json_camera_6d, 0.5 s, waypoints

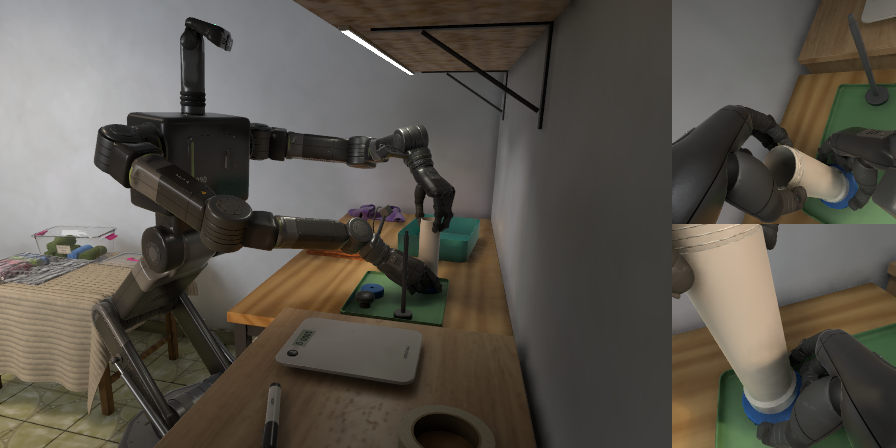R 221 150 1151, 51 59 63, 68 18 -71, 44, tips 16 7 125, 16 87 126, 6 45 63, -10 43 56, -22 42 51. L 228 0 1121, 0 97 25, -51 -21 84, 41, tips 16 -18 124, 23 -74 125, 6 -75 125, -10 -40 61, -21 -40 55. Base. Camera 437, 1 -97 -24
{"right": {"position": [0.221, 0.150, 1.151], "rotation": [0.533, -0.789, 0.305, 0.678, 0.182, -0.712], "gripper": 0.044, "thumb": [0.016, 0.007, 0.125], "index": [0.016, 0.087, 0.126], "middle": [0.006, 0.045, 0.063], "ring": [-0.010, 0.043, 0.056], "little": [-0.022, 0.042, 0.051]}, "left": {"position": [0.228, 0.000, 1.121], "rotation": [-0.863, 0.122, -0.491, -0.506, -0.214, 0.836], "gripper": 0.041, "thumb": [0.016, -0.018, 0.124], "index": [0.023, -0.074, 0.125], "middle": [0.006, -0.075, 0.125], "ring": [-0.010, -0.040, 0.061], "little": [-0.021, -0.040, 0.055]}, "base": [0.000, 0.000, 0.000]}

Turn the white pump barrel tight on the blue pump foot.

{"right": {"position": [0.221, 0.151, 1.151], "rotation": [0.533, -0.789, 0.306, 0.679, 0.183, -0.711], "gripper": 0.029, "thumb": [0.017, 0.037, 0.121], "index": [0.017, 0.057, 0.122], "middle": [0.006, 0.045, 0.063], "ring": [-0.010, 0.044, 0.055], "little": [-0.022, 0.042, 0.051]}, "left": {"position": [0.228, 0.001, 1.121], "rotation": [-0.989, -0.042, 0.139, 0.145, -0.229, 0.962], "gripper": 0.046, "thumb": [0.016, -0.016, 0.124], "index": [0.023, -0.077, 0.125], "middle": [0.006, -0.077, 0.125], "ring": [-0.010, -0.040, 0.062], "little": [-0.021, -0.039, 0.056]}, "base": [0.000, 0.000, 0.000]}
